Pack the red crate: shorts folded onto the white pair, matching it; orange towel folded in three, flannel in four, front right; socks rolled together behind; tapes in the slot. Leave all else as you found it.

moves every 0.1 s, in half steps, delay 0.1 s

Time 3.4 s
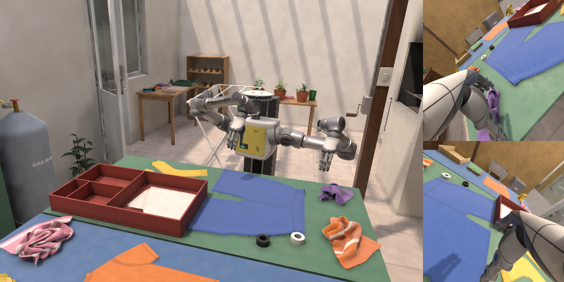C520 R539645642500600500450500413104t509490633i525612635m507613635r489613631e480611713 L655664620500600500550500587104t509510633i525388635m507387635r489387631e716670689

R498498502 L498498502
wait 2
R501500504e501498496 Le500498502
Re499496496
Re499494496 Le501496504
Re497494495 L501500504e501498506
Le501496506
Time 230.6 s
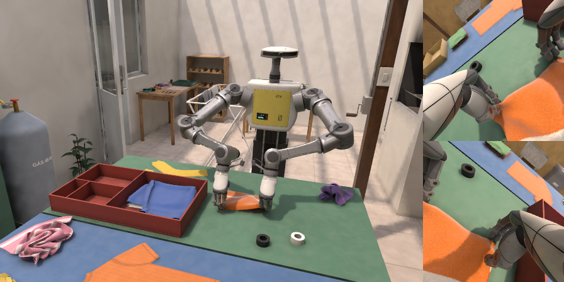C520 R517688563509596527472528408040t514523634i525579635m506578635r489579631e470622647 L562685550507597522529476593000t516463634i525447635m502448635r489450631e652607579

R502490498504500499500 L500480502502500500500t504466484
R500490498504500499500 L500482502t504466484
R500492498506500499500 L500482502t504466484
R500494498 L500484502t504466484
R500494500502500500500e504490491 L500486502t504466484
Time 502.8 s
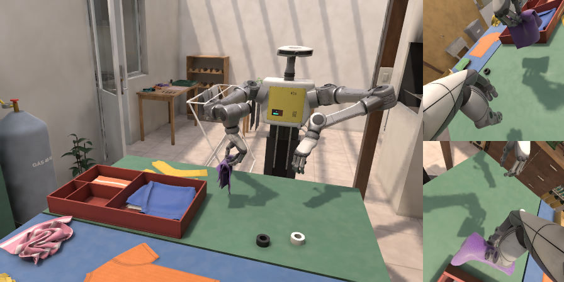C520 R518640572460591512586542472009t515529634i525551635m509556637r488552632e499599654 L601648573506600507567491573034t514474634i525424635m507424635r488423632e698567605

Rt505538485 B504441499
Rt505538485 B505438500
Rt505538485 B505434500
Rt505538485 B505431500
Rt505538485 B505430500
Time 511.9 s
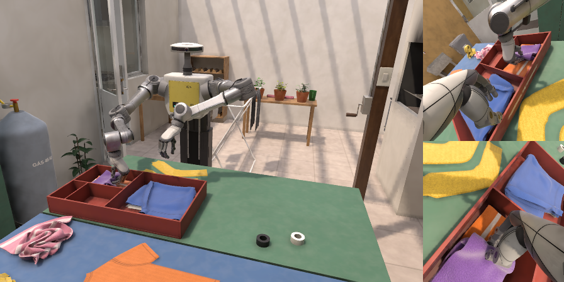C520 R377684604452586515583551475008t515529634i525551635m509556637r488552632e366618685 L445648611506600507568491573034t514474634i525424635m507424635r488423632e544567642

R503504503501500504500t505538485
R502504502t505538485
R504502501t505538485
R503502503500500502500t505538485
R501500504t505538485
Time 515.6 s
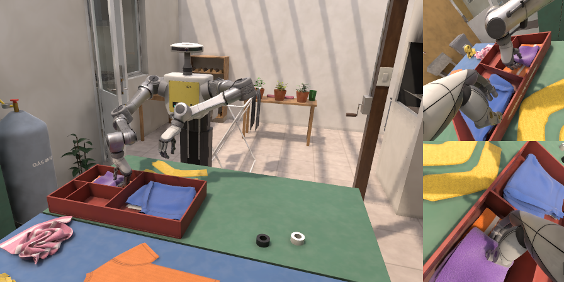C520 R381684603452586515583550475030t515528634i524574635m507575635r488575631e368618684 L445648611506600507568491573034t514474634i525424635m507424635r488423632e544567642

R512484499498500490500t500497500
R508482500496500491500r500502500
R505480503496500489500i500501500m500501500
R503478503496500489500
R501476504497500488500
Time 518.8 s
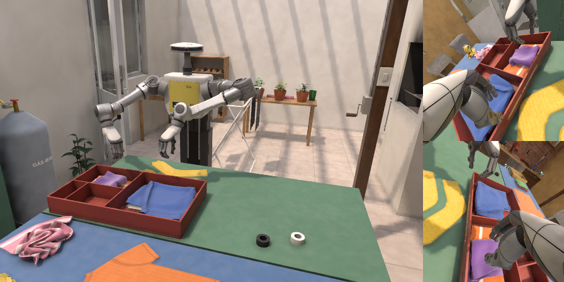C520 R376653617490599510567514427035t514525634i525576635m507577635r488577631e335622709 L445648611506600507568491573034t514474634i525424635m507424635r488423632e544567642

hold
hold
R500500502
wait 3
R490498502497500497500
R480498502494498493500
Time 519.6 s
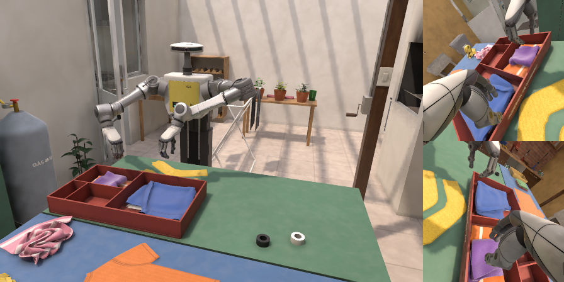C520 R376653617491599510567514427035t514525634i525576635m507577635r488577631e334622710 L445648611506600507568491573034t514474634i525424635m507424635r488423632e544567642

R465500501490494492500
R457502501487492488500
R447506501484492485500
R439508503484490481500
R437510503484488481500
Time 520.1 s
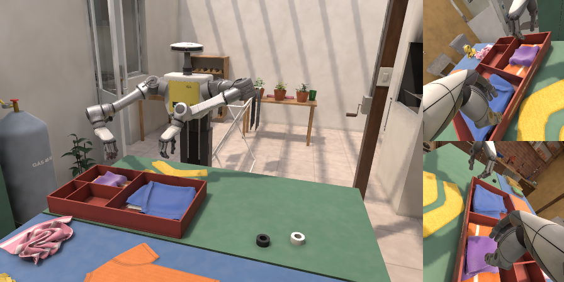C520 R365654617501600499572498431035t514525634i525576635m507577635r488577631e330625718 L445648611506600507568491573034t514474634i525424635m507424635r488423632e544567642

R437512501482488481500
R437516501484490481500
R439518501483490479500
R441522500483488479500
R443526500486488481500
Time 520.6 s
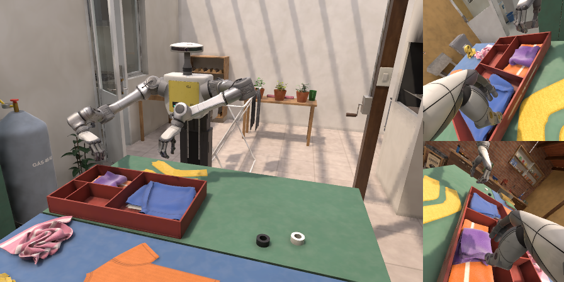C520 R348659616521596484576474441035t514525634i525576635m507577635r488577631e329628722 L445648611506600506568491573034t514474634i525424635m507424635r488423632e544567642

R449526501488488482500
R459522501489490486500
R471518500492492490500
R482512502496496493500
R493504504
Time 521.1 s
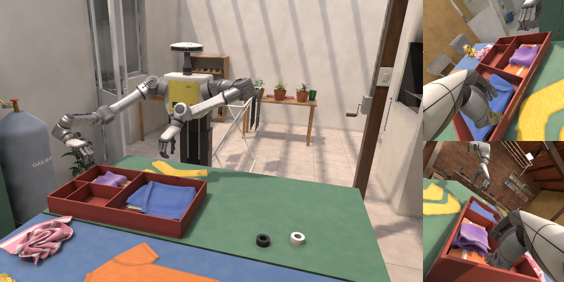C520 R337665615537590477576456452035t514525634i525576635m507577635r488577631e332626715 L445648611506600506568491573034t514474634i525424635m507424635r488423632e544567642

R497500505500500500500
hold
R502496502
hold
hold
hold
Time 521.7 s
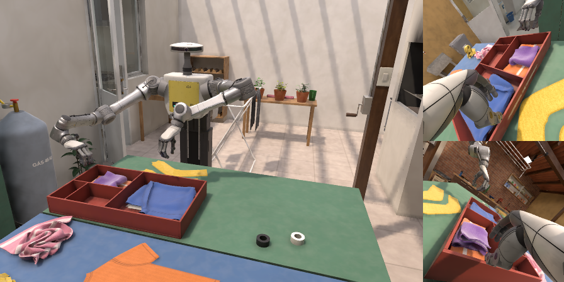C520 R336666615538590477576456452035t514525634i525576635m507577635r488577631e333626715 L445648611506600507568491573034t514474634i525424635m507424635r488423632e544567642

R505496503
hold
hold
hold
R510494500501498506500t500499500
R522490497504496511500 L503500503498500502500
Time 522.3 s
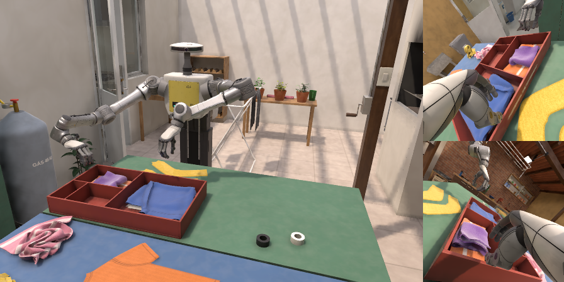C520 R337665615536590478577457452035t514525634i525576635m507577635r488577631e333626715 L445648611506600507568491573034t514474634i525424635m507424635r488423632e544567642

R533486493510494516500
R543484491512494520500i500501500m500501500r500501500 L503500503497502503500
R552482487513492524500 L501500504497502503500
R559486487515490530500e513474466 L501502506497502505500
R562488485515490532500 L501502506495502505500
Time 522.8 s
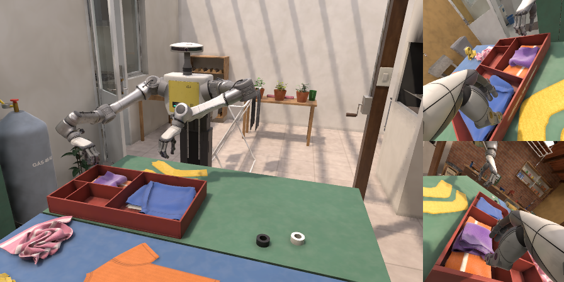C520 R348663612518598490587479455037t514524634i525577635m507577635r488578631e334622711 L445648611504600504569495572034t514474634i525424635m507424635r488423632e545569642

R562492485515490530500t500499500 L503502505495502505500
R562494485513490530500 L501500506497502503500
R565496486513490530500 L502502508497502503500
R566500486513490532500 L500502508495502505500
R568504485513488532500 L499502506495502505500
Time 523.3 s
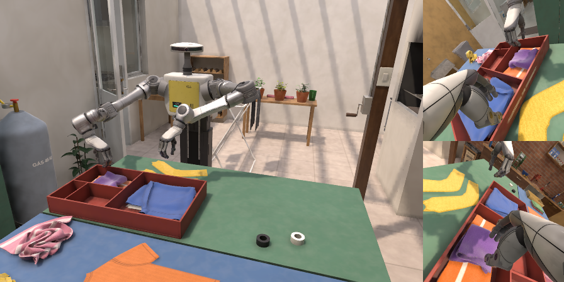C520 R363662608490599504592511462038t514524634i525577635m507578635r488578631e342617699 L445649612500600500570500571034t514474634i525424635m507424635r488423632e548572642

R572512485513488534500 L500502508495504505500
R572522485511490534500 L500502508497506505500
R566528486509490531500 L500502508497506505500
R555532488508492527500 L498502509495504505500
R534538495504496520500 L497504507495504505500
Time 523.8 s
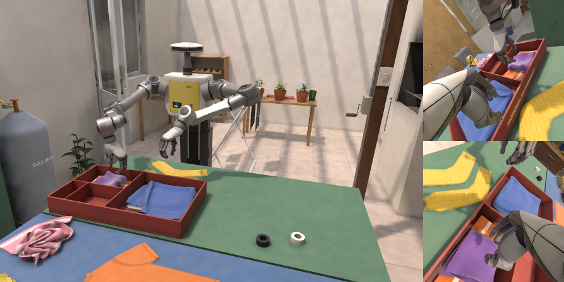C520 R380669604461591512587541473038t514524634i525577635m507578635r488578631e359614687 L444650614495600496573506568034t514474634i525424635m507424635r488423632e551576643

R518542498503498512500 L495504505497504503500
R506544501501500506500 L493504506497504503500
R503544503501500504500 L493504506498504502500
R501538504 L497502503498504502500
R501526504 L497500503
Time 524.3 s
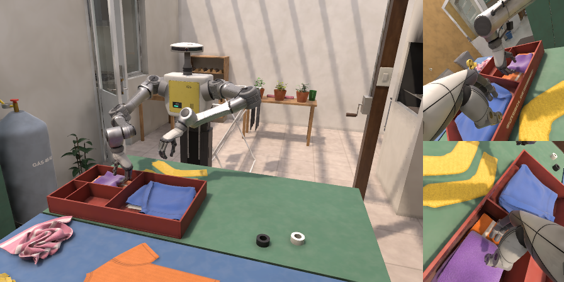C520 R382680603455588514584547475038t514524634i525577635m507578635r488578631e366618685 L443652614493600494576510565034t514474634i525424635m507424635r488423632e551578643

R499512504
L499498504
R499498504
hold
hold
hold
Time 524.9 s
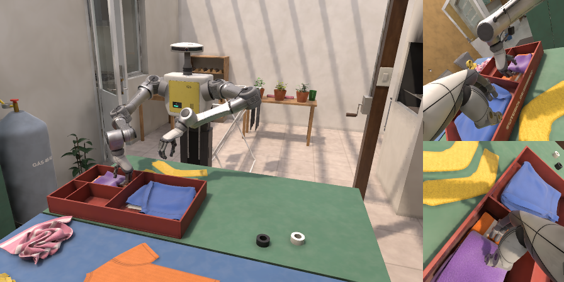C520 R382682603455588514585547475038t514524634i525577635m507578635r488578631e366619685 L443652614492600493576510565034t514474634i525424635m507424635r488423632e552579643

R498498502 L498498502
R497498503 L496498501
hold
R499498504
L499498504
hold
R499498504
R497500505500500502500
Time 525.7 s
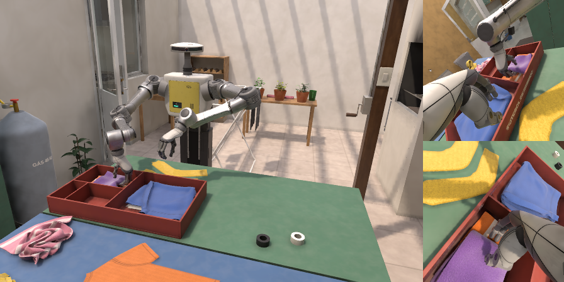C520 R382682603455588514585547475038t514524634i525577635m507578635r488578631e366619685 L443652614492599493576510565034t514474634i525424635m507424635r488423632e551579643

R493500506
R491500506498500502500
R489502506498500502500
R490502508501500504500
R491502508
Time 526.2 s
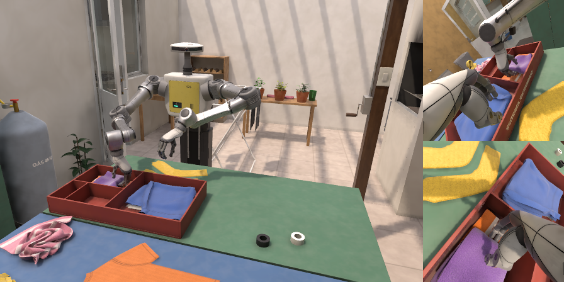C520 R379683604452587514583549475038t514524634i525577635m507578635r488578631e365619686 L443652614492600493576510565034t514474634i525424635m507424635r488423632e551579643

R493502506
hold
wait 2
R499500504
R497502505
R497504505
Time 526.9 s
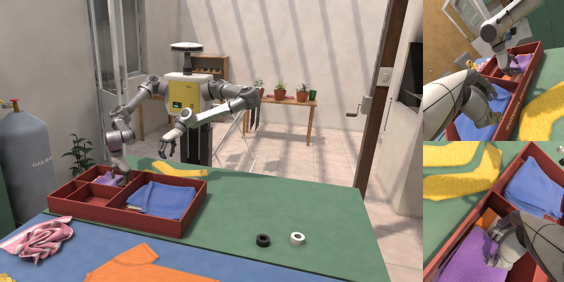C520 R379684604452587514583550475038t514524634i525577635m507578635r488578631e365620686 L443652614492600493576510565034t514474634i525424635m507424635r488423632e551579643

R495506505500500502500
R493506506
R493504506
R491502506
R489500506
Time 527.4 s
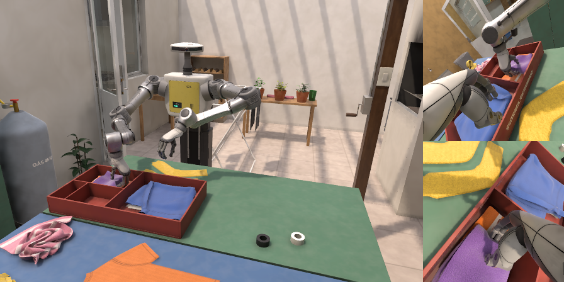C520 R377686605451586514583551475038t514524634i525577635m507577635r488578631e365620686 L443652614492599493576510565034t514474634i525424635m507424635r488423632e551579643

R491500506
R493500506
Ri501501501m499501500
hold
hold
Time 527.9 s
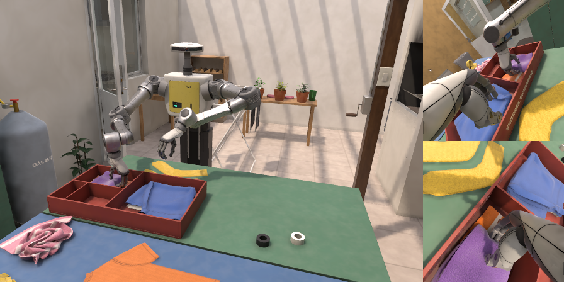C520 R376686605451586514583551475038t514524634i525578636m506578635r488578631e364620687 L443652614492600493576510565034t514474634i525424635m507424635r488423632e551579643

Rt500502500i500497500m500498500r500498500
Rt501504500i499493499m500496500r500495500
Rt501504500i499493499m500496500
Rt501504500i500494499m500496500r500495500
Rt501504500i500495500m500496500r500495500
Rm500496500r500495500
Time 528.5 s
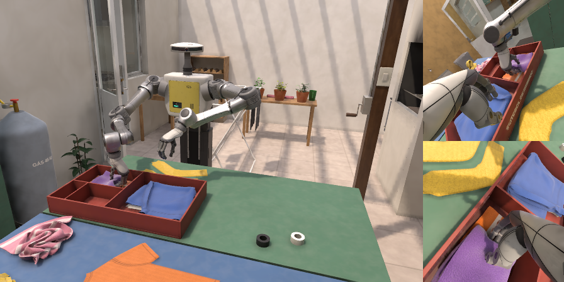C520 R376686605451586514583551475027t515528634i525570635m506572635r488571631e364620687 L443652614492600493576510565034t514474634i525424635m507424635r488423632e551579643

Rt501504500i500496500m500496500r500495500
Rt501504500i500495500m500496500r500495500
Rt501505500i500495500m501496500r500495500
Rt501505500i500494500m500496500r500494500
Rt501506500i500493499m500495500r500494500
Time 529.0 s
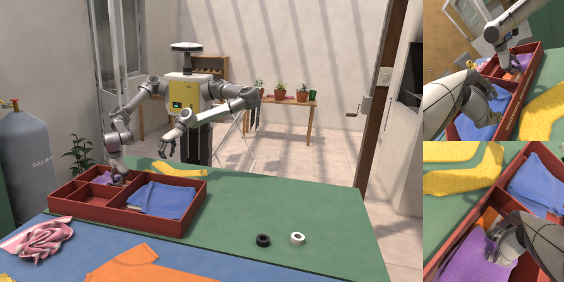C520 R376686605451586514583551475019t515531635i525566636m507567635r488563632e364620687 L443652614492600493576510565034t514474634i525424635m507424635r488423632e551579643

Rt501507499i500492499m500495500r500494500
Rt501506499i499492499m500495500r500494500
Rt501503499i499492499m500495500r500494499
Ri499492499m500494500r500493499
Ri499491498m500494499
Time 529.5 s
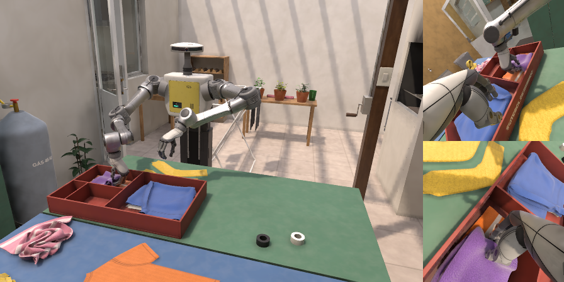C520 R376686605451586514583551475013t515530635i526559637m506560636r488554632e364620687 L443652614492600493576510565034t514474634i525424635m507424635r488423632e551579643

Rm500494499
Rm500493499
Rt501506499i499497499
Rt501509499i499497499m500498499
Rt503523494i497489496m499495496
Rt504535488i495482493m499491495
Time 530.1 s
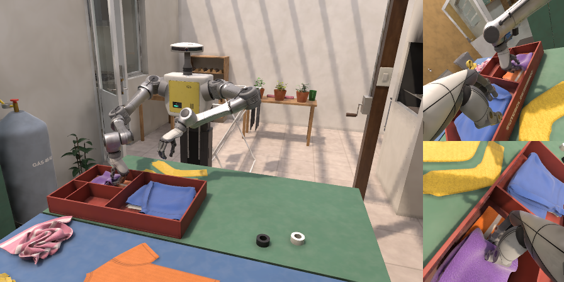C520 R376686605451586514583551475011t515529636i526556636m507557636r488552631e364620687 L443652614492600493576510565034t514474634i525424635m507424635r488423632e551579643

Rt505541484i494478490m499488494
Rt505540484m499487494
Rt505540484
Rt505540483i493479490m499486493
Rt505540483
Rt505540483
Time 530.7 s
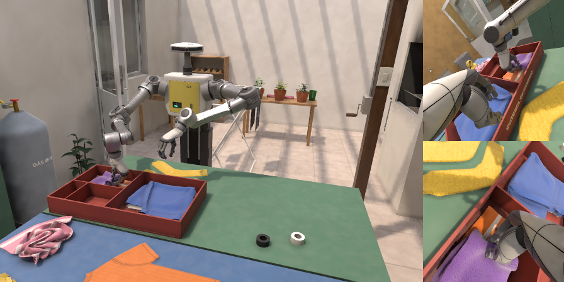C520 R376686605451586514583551475006t515532635i526553635m505556636r488552632e364620687 L443652614492600493576510565034t514474634i525424635m507424635r488423632e551579643

Rt505541483
R499496504t505541483m501486493
R497492505t505541483
R495486505t505541483
R493480506502500502500t505541482m496486493
R493472506503500503500t505541482e500478490
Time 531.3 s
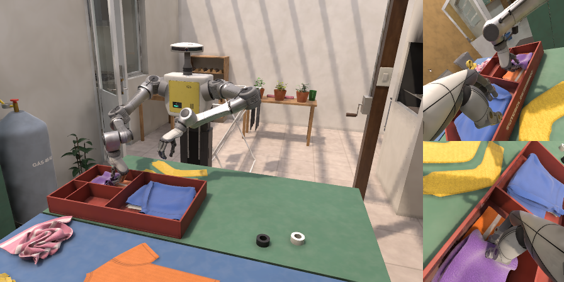C520 R375683606451586515582551475006t515533635i526553635m509555637r488552632e363619687 L443652614492600493576510565034t514474634i525424635m507424635r488423632e551579643

R491466506501500504500t505541482
R487462505501500506500t505541482
R485460507t505542482
R485462507503500505500t505542482
R485462507503500505500t506542482
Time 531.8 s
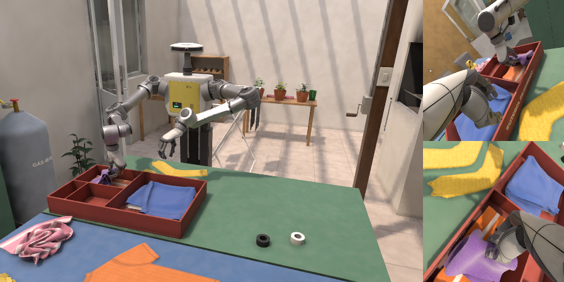C520 R371674606447583516580555476006t515532635i526553635m509555637r488552632e359614687 L443652614492600493576510565034t514474634i525424635m507424635r488423632e551579643

R487462507501500506500t506542482m496486493
R485462507501500506500t506542482
R483464508503500505500t506542482
R481464508503502505500t506542482
R483464508501502506500t506542482
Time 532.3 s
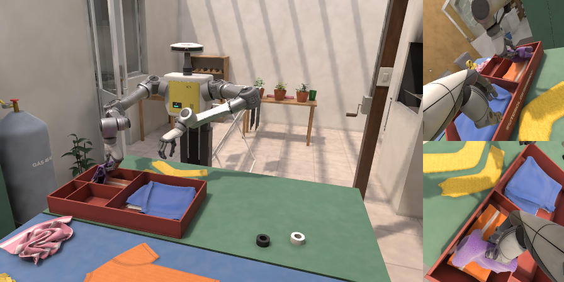C520 R367664608443581518577559477006t515532636i526553635m509555637r488552631e356610686 L443652614492600493576510565034t514474634i525424635m507424635r488423632e551579643

R483462508501500506500t506542482
R482464510503500505500t506542482
R484468510503500505500t506542482
R487474507t506542482
R489480506501500504500t506542482
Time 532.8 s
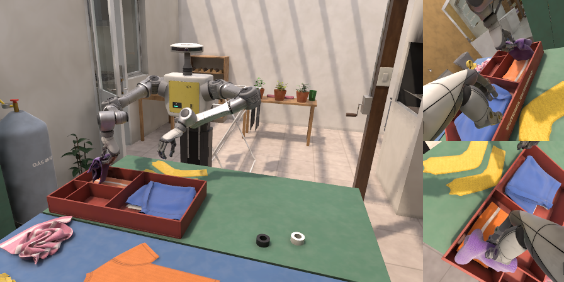C520 R363656609440578519575563478006t515532636i526553635m508555636r488552631e354605687 L443652614492600493576510565034t514474634i525424635m507424635r488423632e551579643

R491486506t506542482
Rt506542482
R498496502500500502500t506542482
Rt506542482
Rt506542482
